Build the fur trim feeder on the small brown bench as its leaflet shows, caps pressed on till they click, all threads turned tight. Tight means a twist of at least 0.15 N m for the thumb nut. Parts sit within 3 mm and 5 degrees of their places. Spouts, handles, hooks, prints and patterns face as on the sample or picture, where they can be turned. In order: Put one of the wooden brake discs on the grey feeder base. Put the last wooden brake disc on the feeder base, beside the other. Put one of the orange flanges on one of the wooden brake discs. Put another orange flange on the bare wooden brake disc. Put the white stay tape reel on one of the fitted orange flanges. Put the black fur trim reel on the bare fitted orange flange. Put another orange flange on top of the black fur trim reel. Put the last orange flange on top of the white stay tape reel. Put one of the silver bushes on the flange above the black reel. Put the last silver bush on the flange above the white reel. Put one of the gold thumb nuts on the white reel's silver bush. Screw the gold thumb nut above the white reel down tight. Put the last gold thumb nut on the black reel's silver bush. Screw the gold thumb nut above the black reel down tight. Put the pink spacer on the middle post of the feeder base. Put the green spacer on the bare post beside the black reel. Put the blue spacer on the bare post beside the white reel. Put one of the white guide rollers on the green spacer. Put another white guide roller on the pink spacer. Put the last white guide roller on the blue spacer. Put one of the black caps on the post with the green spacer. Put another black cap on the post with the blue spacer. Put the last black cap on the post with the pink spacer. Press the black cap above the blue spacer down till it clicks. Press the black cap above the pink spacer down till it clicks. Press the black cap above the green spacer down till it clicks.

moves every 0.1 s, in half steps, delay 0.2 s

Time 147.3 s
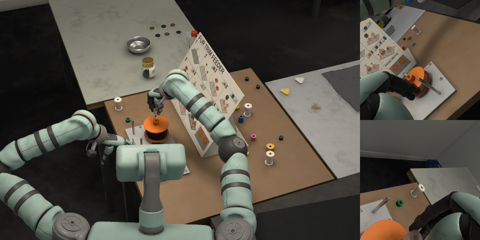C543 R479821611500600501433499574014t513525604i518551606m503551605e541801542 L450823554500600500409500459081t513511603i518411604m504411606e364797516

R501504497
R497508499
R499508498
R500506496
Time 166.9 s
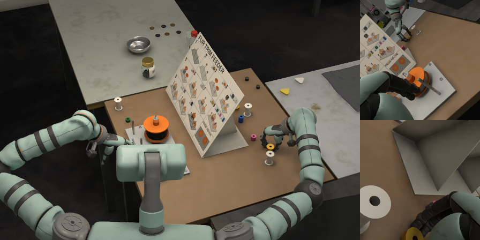C543 R582853597500600500417500556023t513520605i518556605m504555605e598822515 L450823554500600500409500459081t513511603i518411604m504411606e364797516

Rt500511497i500492498
hold
Rm501496499
hold
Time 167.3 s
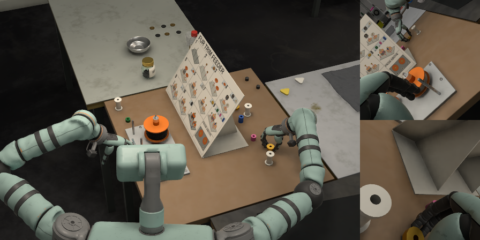C543 R582853597500600500417500556022t513521604i518556605m503555605e598822515 L450823554500600500409500459081t513511603i518411604m504411606e364797516

hold
R499494498
R499488498
R498472496
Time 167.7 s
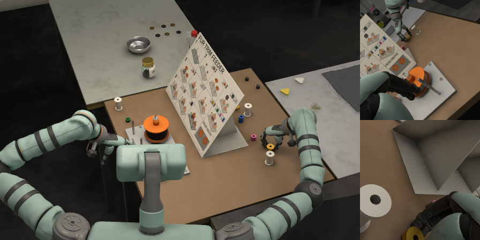C543 R582853597500600500417500556022t513521604i518556605m504555605e598822515 L450823554500600500409500459081t513511603i518411604m504411606e364797516

R497454495
R490444485500496500500
R478440471500490500500
R463440451500486500500t501513497i499491498m500495498
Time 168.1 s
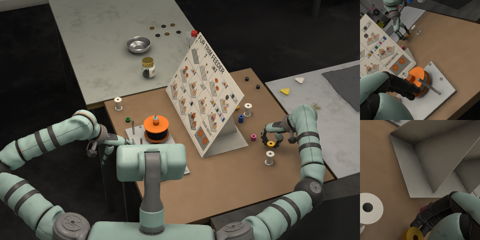C543 R582848597500600500417500555022t513521604i518556605m504555605e598819515 L450823554500600500409500459081t513511603i518411604m504411606e364797516

R451436436501484502500t501515496i499490497m500494498
R437440431501482502500t501516496i499489497
R425446438500480500500m500494498
R411454454498478501500
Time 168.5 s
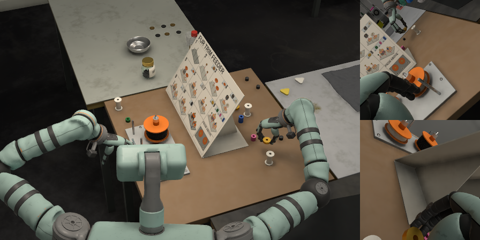C543 R575835588500600501412500548022t513521604i518556605m504555605e602814510 L450823554500600500409500459081t513511603i518411604m504411606e364797516

R400462469499476503500
R394470483499472503500
R392474491499468503500
R394480499501464502500
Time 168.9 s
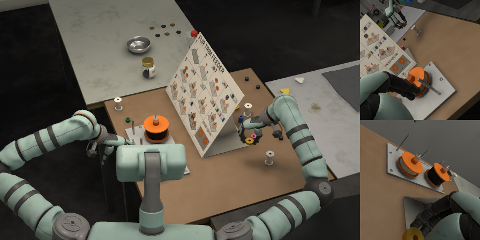C543 R556825578500600501406500533021t513521604i518555605m503555605e602811510 L450823554500600500409500459081t513511603i518411604m504411606e364797516

R398482504500462500500
R400482503500462500500
R400482503500462500500
R397482502500464500500
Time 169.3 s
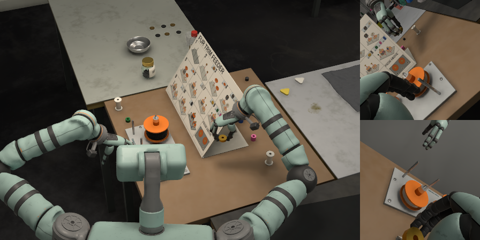C543 R533821577500600500400500507021t513521604i518555605m503555605e590811523 L450823554500600500409500459081t513511603i518411604m504411606e364797516

R394480501500468500500
R396480500503472501500
R401482500503478501500
R419492500501484502500
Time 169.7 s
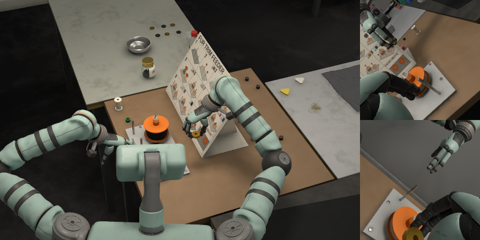C543 R511818578500600499402500480021t513521604i518555605m503555605e572807535 L450823554500600500409500459081t513511603i518411604m504411606e364797516

R439506500501490502500
R468528499501494502500
R492544497
R502542499
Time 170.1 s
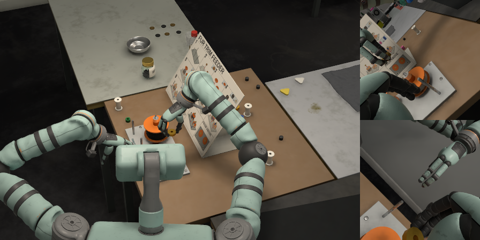C543 R492817579500600500406500467021t513521604i518555605m503555605e556805541 L450823554500600500409500459081t513511603i518411604m504411606e364797516

R504530498
R503514496
R501502497t501514496i499491497
Rt500511498i499492498m501496499
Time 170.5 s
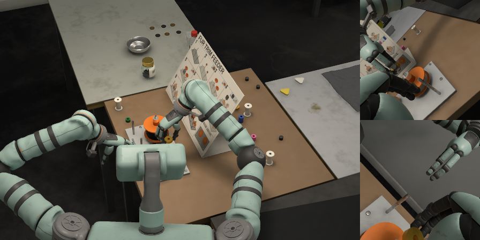C543 R491826579500600500406500465021t513521604i518555605m503555605e556811541 L450823554500600500409500459081t513511603i518411604m504411606e364797516

hold
hold
Rt501512497i499493498
R505496497
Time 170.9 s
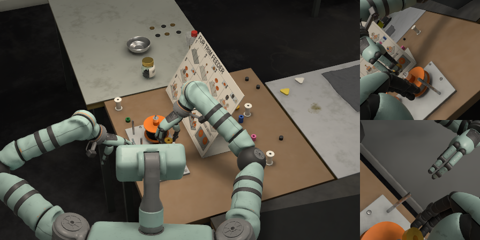C543 R490827579499600500406500465022t512521605i518555605m504555606e556812541 L450823554500600500409500459081t513511603i518411604m504411606e364797516

hold
hold
hold
R499504498
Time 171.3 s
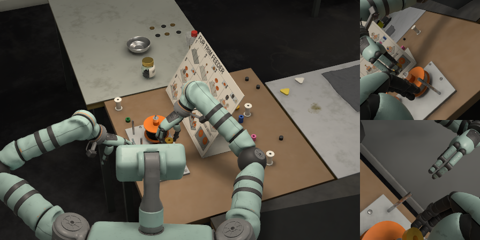C543 R491827579499600500406500465022t512521605i517556605m504555606e557812541 L450823554500600500409500459081t513511603i518411604m504411606e364797516

R497512499
R499512498
R501506497
R501504497
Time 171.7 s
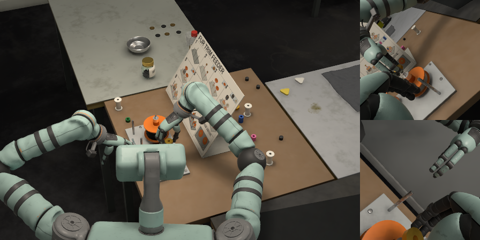C543 R490829579499600500406500465022t512521604i517556605m504555606e557813541 L450823554500600500409500459081t513511603i518411604m504411606e364797516

R501504497t501513497i500492498m500495498
R501504497t501514496i500491497
R501504497t501516496i500489497m500494498
Rt502517495
